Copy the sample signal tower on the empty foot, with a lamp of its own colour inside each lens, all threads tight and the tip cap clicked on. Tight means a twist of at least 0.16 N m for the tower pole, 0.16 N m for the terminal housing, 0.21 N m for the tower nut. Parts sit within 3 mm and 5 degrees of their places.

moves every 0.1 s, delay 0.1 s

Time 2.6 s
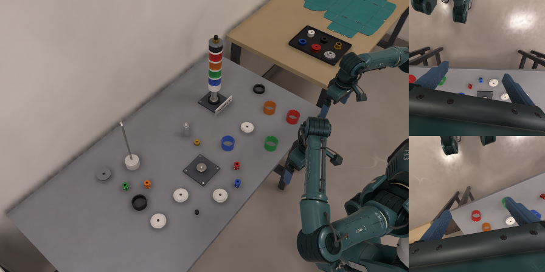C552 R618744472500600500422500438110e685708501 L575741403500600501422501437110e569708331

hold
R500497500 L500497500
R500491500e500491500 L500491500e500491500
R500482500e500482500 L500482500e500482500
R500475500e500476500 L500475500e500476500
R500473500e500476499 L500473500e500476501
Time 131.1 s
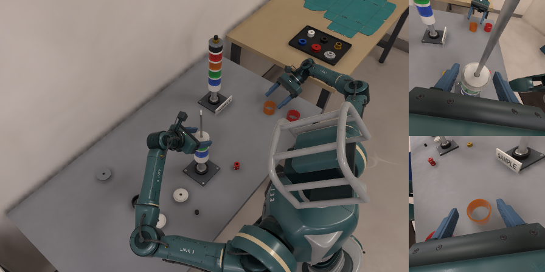C552 R577793528429557459450500587078e642736484 L497754447562558552565499424069e460744346

L475503482e496500479
L471512483499499500492
L465523485499497501500
L462531487498496502500
L462536489498496503500
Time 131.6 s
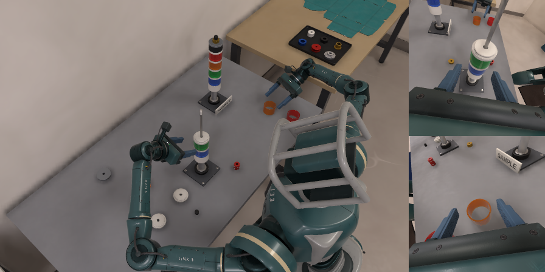C552 R577793528429557459450500587078e642736484 L483759438561559553566499425061e458745336

L462537490498496503493
L462537490498496502500
L462536489497496502500
L462537489497496502500
L462536490498496503492
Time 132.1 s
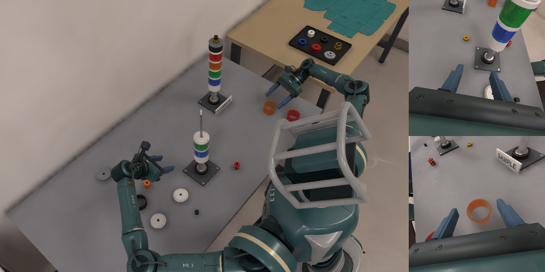C552 R577793528429557459450500587078e642736484 L463778431555563555571498430054e459751331

L462537490498496503500
L466533491498496502500
L473527493498497501500
L483517496499498501500
L492507498499499501500
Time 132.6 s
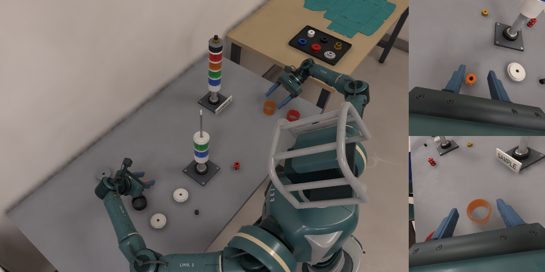C552 R577793528429557459450500587078e642736484 L445796426550567556576498435046e460755333

hold
hold
hold
hold
L503511503
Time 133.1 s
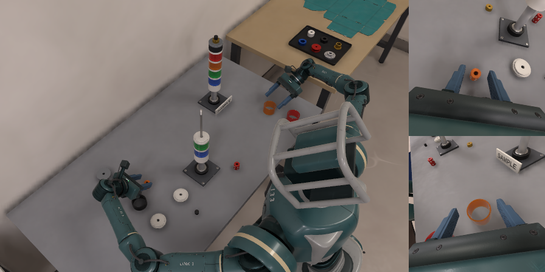C552 R577793528429557459450500587078e642736484 L443798425549568555576498435046e460755334

L506522506
L506524506
L504517504
L502508502
L501503501
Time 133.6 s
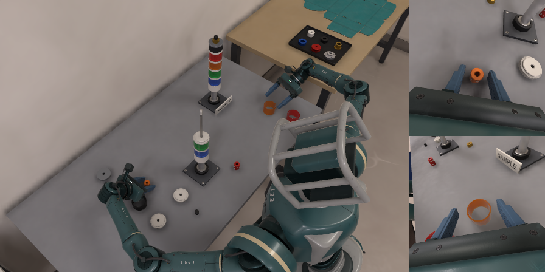C552 R577793528429557459450500587078e642736484 L446806427549568555576498435046e462759336

hold
L500500500500499500472
hold
hold
hold
hold
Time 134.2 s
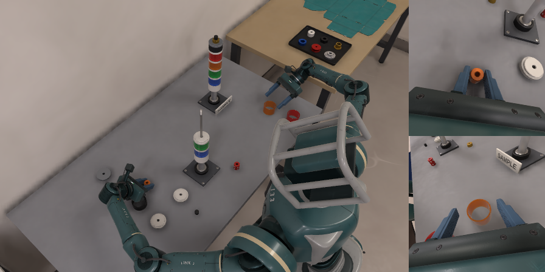C552 R577793528429557459450500587078e642736484 L446807428548568556577498436024e462759336

hold
L500498500
L501487501500501500493
L504473502500501500504
L510460504
L517453505500501500500
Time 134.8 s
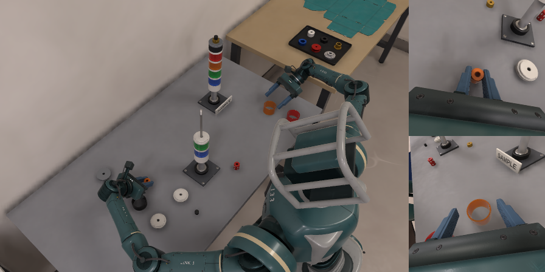C552 R577793528429557459450500587078e642736484 L446801428549568555576498435023e461757335

L522450506500502500500
L524451507500503500500
L524451508
L524451508500502499500e496477504
L525451508500503499500
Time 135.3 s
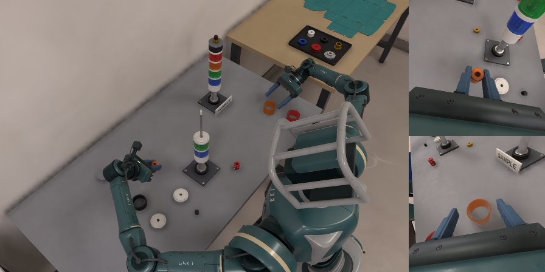C552 R577793528429557459450500587078e642736484 L456778431549568554575499434023e458748333

L525452508500503500500
L525452508501502500500
L524451508501502500500
L525452509500502500500
L525452510500502500500
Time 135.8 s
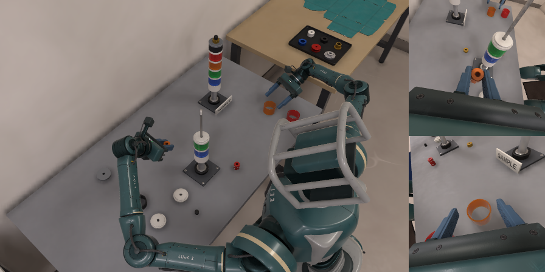C552 R577793528429557459450500587078e642736484 L469750436552567553572499431023e457736338

L525452510
L525452510500501500500
L526453511
L527455512
L529459512501498499500
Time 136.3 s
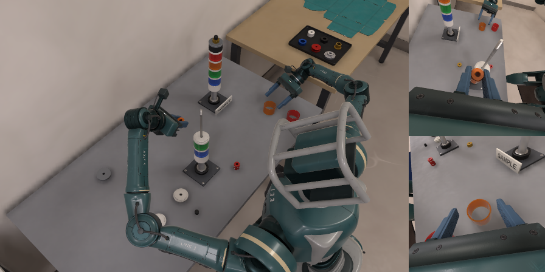C552 R577793528429557459450500587078e642736484 L482724442553568551570499429023e460722348

L530466512501496499500
L527480509500494500500
L521493506500493500500
L512499503500495500500
hold
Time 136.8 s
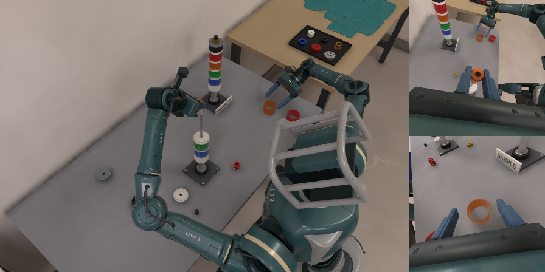C552 R577793528429557459450500587078e642736484 L496710447549568555575499434023e464713354

hold
hold
R497507499 L500505499
R495515498 L500510499
R494520497 L499511500
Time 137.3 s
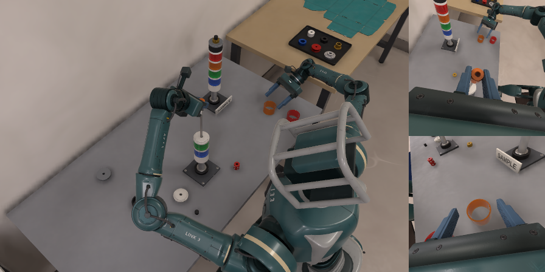C552 R577793528429557459450500587078e641737485 L497710448548568556577499436023e464713354

R494520497 L499510500
R495516497 L500513500
R496510498 L500518500
R498505499 L500526500
L500533500e494515491
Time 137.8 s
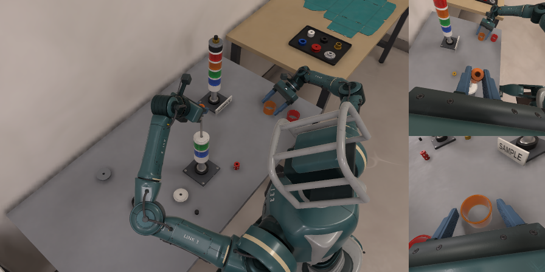C552 R573803526429557459450500587078e638739486 L497718448547568556577499436023e462717352

L500536500
L500536500
L500537500
L500537500
L500534500
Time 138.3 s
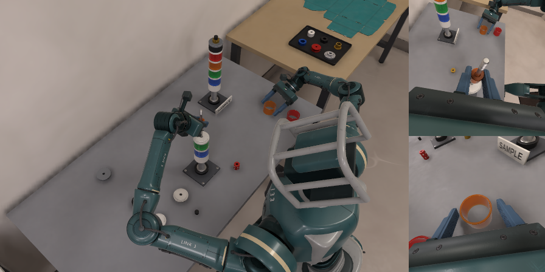C552 R573803526429557459450500587078e638739486 L498734448547568556577499436023e460726348

L500530500
L500521500
L500512500
hold
L500501500
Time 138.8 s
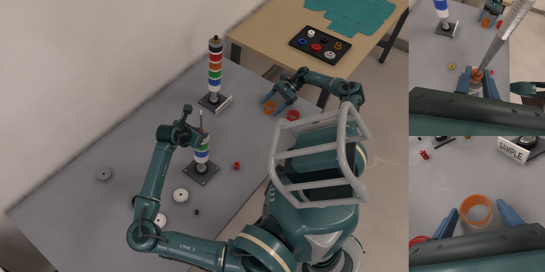C552 R573803526429557459450500587078e638739486 L498749448547568556577499436023e459733346

hold
hold
R500500500500500500472 L500501500500500500513
hold
hold
hold
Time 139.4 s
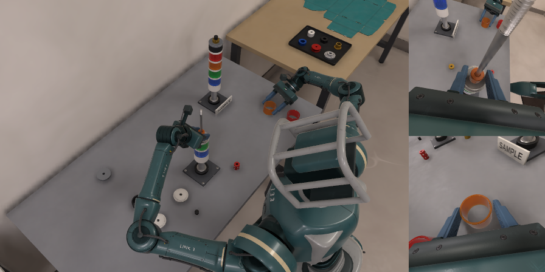C552 R573803526429557459450500587059e638739486 L498750448548568556577499436036e459734346

hold
hold
R500493500501500500492 L495499494
R498482498501499500500 L487498485
R492470492500498500500 L480500476
R483464484499496500500 L478506472
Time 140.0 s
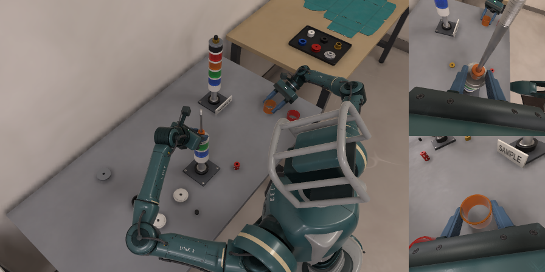C552 R573800526429558459450499587055e640738485 L495749445547568556577499436036e458734343

R475461477500495500500 L477515470501502499507
R471462473500493500500 L476524467501503499500
R470463472500493500500 L475532465501503498513
R469463471499493500500 L476535466502504498500
R470463471499493500500 L476536466502504498508
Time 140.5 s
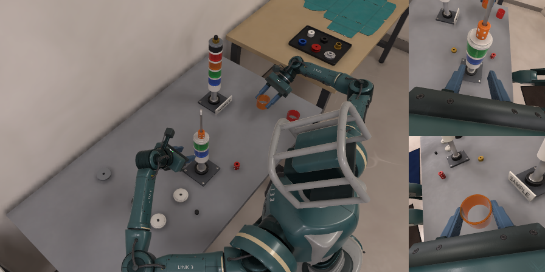C552 R562782516433558454443500582055e644734484 L484757430550566556575499434047e457741325

R470463471500493500500 L476536466501503499500e506511468
R470464472500493500500e488491505 L476536466501503499507
R469464472500493501500e485490506 L476536466502504498500
R469463471499494501500e482488507 L476536466502504498508
R470464471499494500500 L476536466501504498500
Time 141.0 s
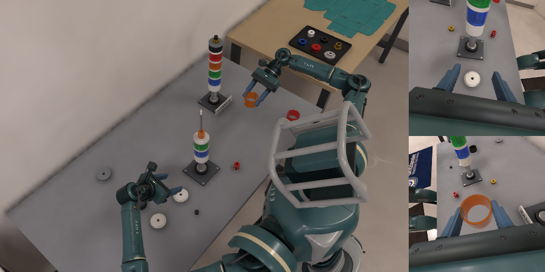C552 R544761499440558445432500573055e638730486 L471778410556562555570499429065e461748308

R470463472500493500500 L477535466501503499507
R470464472500493500500 L477535466501503499500
R469463472500493501500 L479532469501503498500
R469463472500494501500 L482526475501503498500
R470464472500494500500 L489517484
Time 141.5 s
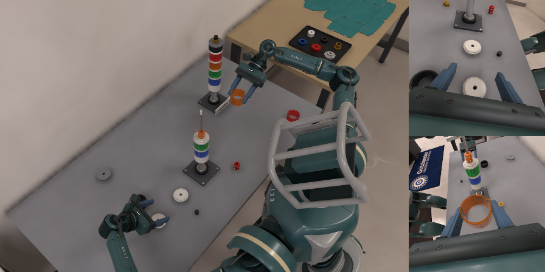C552 R530744486446558438425500566055e625723490 L460794393561559553566499425080e465753299

R470464471500493500500 L496508493
R470464471500493500500e463479499
R470463472500494500500e463477496
R470464472499494500500e462478493
R470465471499494501500e462478490
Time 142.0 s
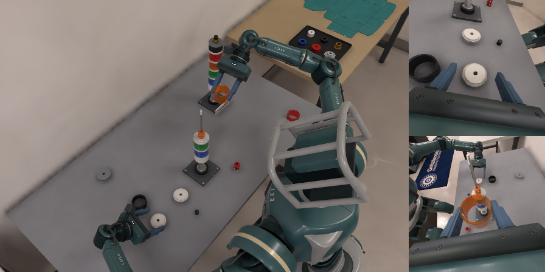C552 R514724471454558432417500556055e606713490 L456800387563558552564499424080e465754299

R471466469500494501500e462480488
R472468467500495500500
R477476469500497500500
R485488472
R493501477500502501500
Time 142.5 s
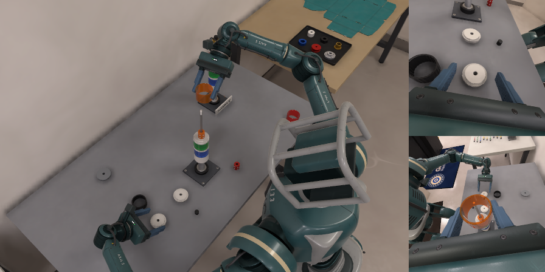C552 R497706453462558428412500547055e587703483 L456800387563558552565498424080e465754299

R498513481500504501500
R501525487
R501535494e511513508
R500542499e509516508
R500545500e507518508
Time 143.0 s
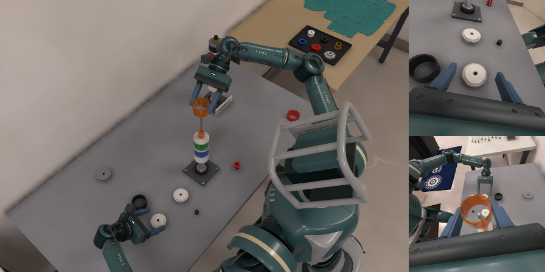C552 R496712444459557429413499550055e590705485 L457800387563558552565499424080e465754299

R500546500e506519507
R500545501
R500542501
R500535500
R501523500
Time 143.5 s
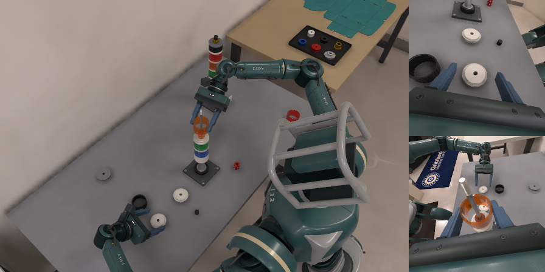C552 R496738444459557429413500550055e592715489 L456800387563558552565498424080e465754299

R501510500
R500502500
hold
hold
R500504500500501500500 L503508503
R500508500 L506516506
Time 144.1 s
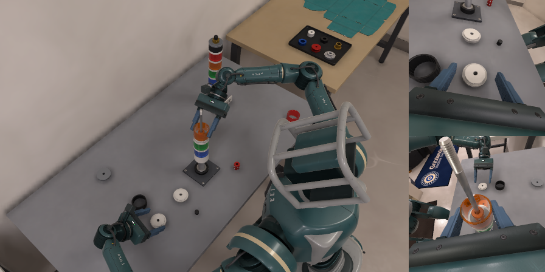C552 R496744444459558429413499550055e593718490 L456800387563558552565499424080e465754299

R500509501 L507517506500501500500
R500507501 L505512505
R500504500 L503506503
hold
hold
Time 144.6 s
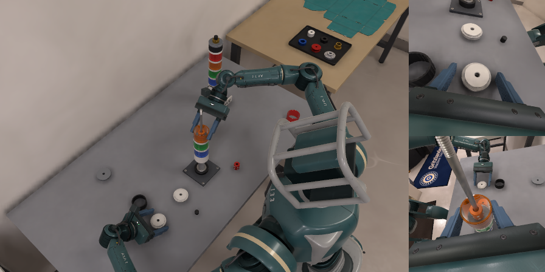C552 R496747444459558430414499550055e593720490 L459807390563558552564499423080e465757301

R500500500500500500512 L500500500500500500472
hold
hold
hold
hold
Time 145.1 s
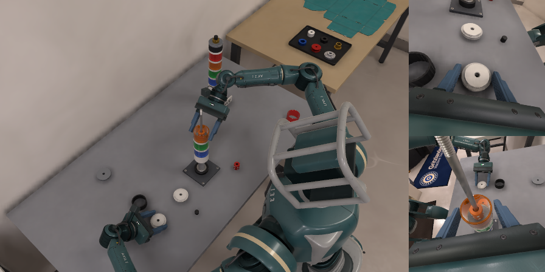C552 R496748444459558429414499550067e593720490 L459807390563558552564499423058e465757301

hold
R501500502 L500498500500500500492
R507499512 L501487501
R513499522 L503473504
R517502523500499500500e516503503 L507460511
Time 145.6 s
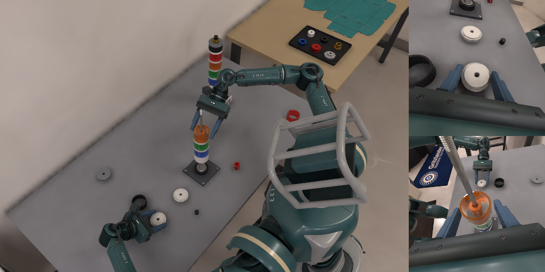C552 R497747447459558430414499550067e594720490 L459803390563558552564499423057e465757300

R518509518500498500493e516502502 L512453518
R523523510500497499500e519509503 L515451522e493485507
R528537504500496499500e523518504 L516452523
R531545499500496500500e524520503 L517452524
R531548496500495500493e525518501 L517453525
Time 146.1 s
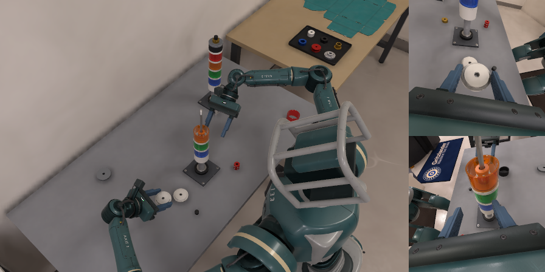C552 R510759454462558428411500546060e604725492 L466779401563558552564499423057e462749303

R532549495500495500500e522520501 L517454524
R531548496500495500493e519517500 L517452524
R532549496500495500500 L518452525501499500500
R531548495500495499500 L517454525
R526539496500496500500 L516453524
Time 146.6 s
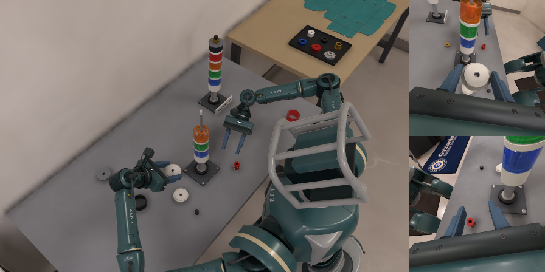C552 R525782452468558425408500539046e616734492 L474757413563558552564499424057e458743314

R520530497500496500500 L517453524
R511517499 L517453524
L517453524
L517453524
R500500500 L518454525
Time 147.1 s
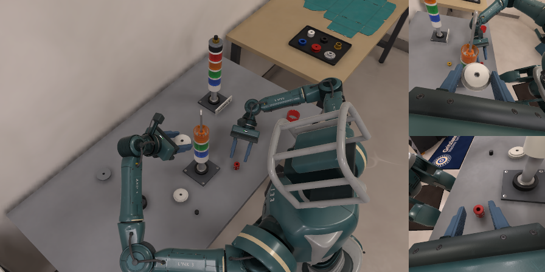C552 R533795451472557423406500534046e620739491 L482732426562558552565499424057e457732330

L519456527
L520459529e510469533
L520470528
L519482526
L516498521
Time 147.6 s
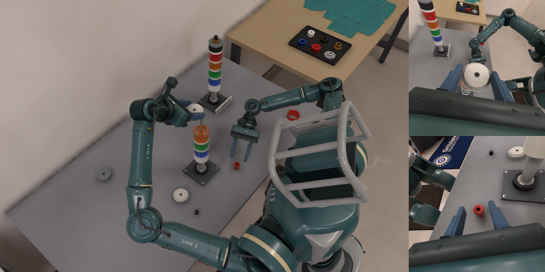C552 R533795451472558423406500534046e620739491 L493709442562558552565499424057e461717348

L512507516500500500500
L506508509
L502503503
hold
hold
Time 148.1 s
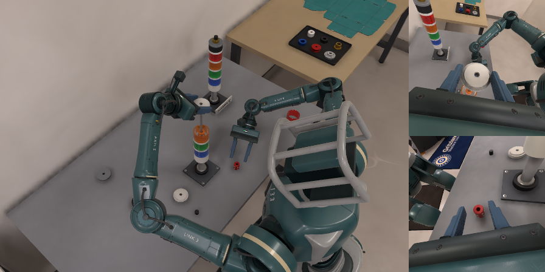C552 R533795451472558423406500534046e620739491 L498711447562558552565499424057e463717354

R498512496 L500505500
R496522491 L500509500
R497523490 L499510500
R498516493 L499509500
R499509497 L500513500
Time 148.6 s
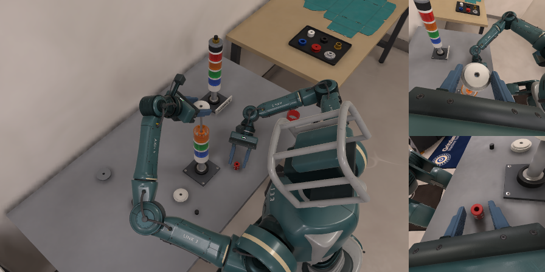C552 R532802448472558423406500534046e617742491 L498714447562558552565499424057e462719353

L500519500
L500527500
L500533499
L500537500500500499500
L500536500
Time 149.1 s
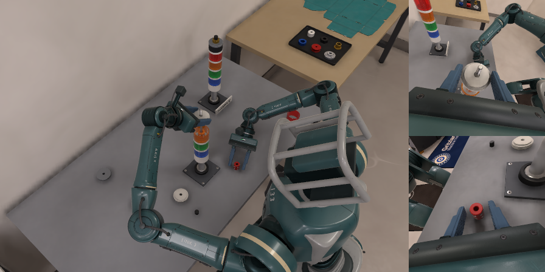C552 R532804447472558423406500534046e616743491 L498727447562558552565499424057e460725351

L500534500
L500529500
L500521500
L500512500
L500505499
